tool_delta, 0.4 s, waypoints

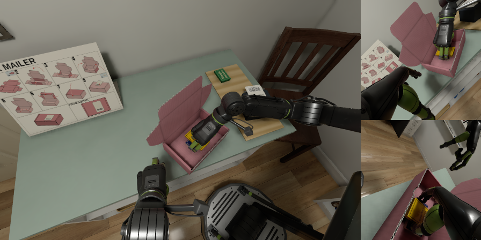R 83 640 259, -15 98 16, -71 1 -71, 66, tips 15 9 124, 24 92 126, 7 87 125, -10 41 60, -21 40 55. L -57 536 78, 0 100 0, 16 0 -99, 96, tips 15 13 123, 24 -104 125, 6 -106 126, -10 -40 66, -22 -39 60. Base. Camera 1471, 0 87 49, 100 0 0

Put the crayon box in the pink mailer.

R496499482500500500504t501496500i500499500m500501500r499499503l500499503 L500500500t500500500i500498500m500500500r500500500l500500500 B500500500
